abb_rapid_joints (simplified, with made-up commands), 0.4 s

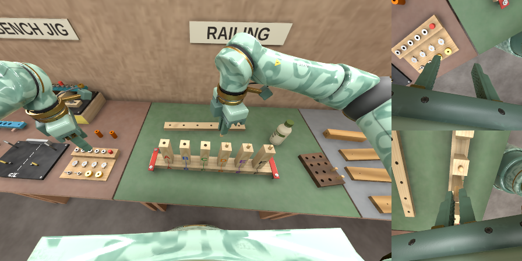R joints 88 29 -77 114 -137 127 114, 394 -94 1086, -1 -1 -100, -97 -25 1, 10. L joints 50 68 -39 121 132 -134 43, 378 352 1055, -1 1 -100, -78 -63 0, 53. Torso joints 388. Base. Head -1 52. Camera 125 -1 1418, 62 -1 -78, -2 -100 0
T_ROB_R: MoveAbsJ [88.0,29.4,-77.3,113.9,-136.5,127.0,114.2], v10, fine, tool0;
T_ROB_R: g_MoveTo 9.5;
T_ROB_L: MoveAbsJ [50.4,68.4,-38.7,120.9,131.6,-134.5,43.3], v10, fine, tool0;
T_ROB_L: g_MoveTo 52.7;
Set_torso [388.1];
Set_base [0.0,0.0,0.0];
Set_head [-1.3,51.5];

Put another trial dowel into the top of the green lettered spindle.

T_ROB_R: MoveAbsJ [85.3,20.8,-79.0,109.3,-139.7,124.7,119.1], v150, fine, tool0;
T_ROB_R: g_MoveTo 0.0;
T_ROB_L: MoveAbsJ [50.4,68.4,-38.7,121.0,131.6,-134.4,43.3], v10, fine, tool0;
T_ROB_L: g_MoveTo 53.2;
Set_base [-0.1,0.1,0.0];
